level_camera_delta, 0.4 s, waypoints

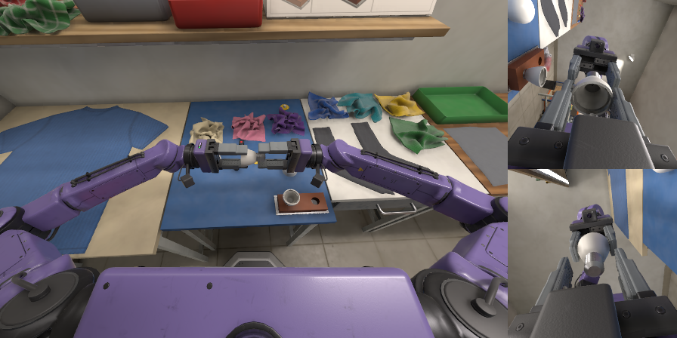R 23 376 281, -100 0 0, 0 100 0, 60. L -29 377 280, 100 1 -1, 1 -100 1, 52. Base. Head 0 57. Camera 566, 0 84 54, 100 0 0

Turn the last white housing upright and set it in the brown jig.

R653514503500501483500 L532506500501499527496 B500500500 E501500
